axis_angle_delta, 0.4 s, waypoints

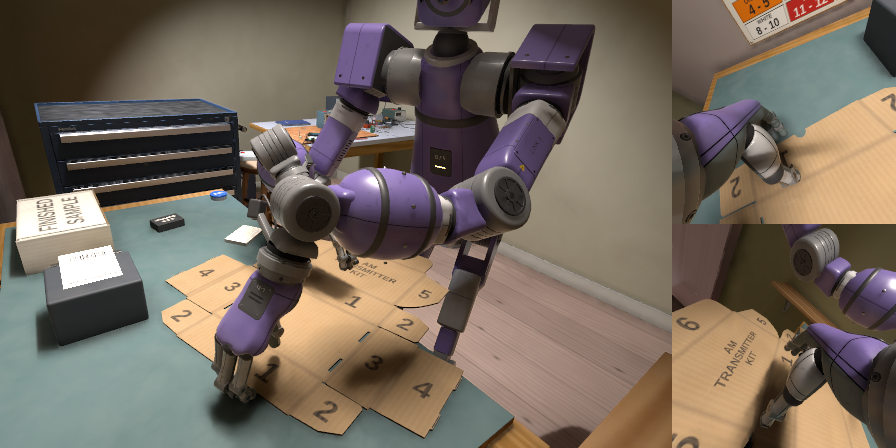R 395 -55 67, 3 15 -99, 6 99 16, 96, tips 16 -12 123, 21 106 124, 4 107 126, -13 107 122. L 649 22 37, -25 -11 -96, -97 -2 25, 57, tips 15 -11 124, 21 -83 126, 4 -83 125, -12 -83 122. Base. Camera 917 334 419, -74 -53 -41, -60 80 5

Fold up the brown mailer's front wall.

right position: -6.3 0.4 0.8; rotation: 0.74 0.03 -0.67 9.5; gripper: 9.6; thumb: 0.0 0.0 0.0; index: 0.0 0.0 0.0; middle: 0.0 0.0 0.0; ring: 0.0 -0.1 0.0
left position: -3.2 0.9 -0.1; rotation: 0.01 -1.00 -0.08 0.4; gripper: 5.7; thumb: 0.0 0.0 0.0; index: 0.0 0.0 0.0; middle: 0.0 0.1 0.1; ring: 0.0 0.0 0.0
base: 0.0 0.0 0.0
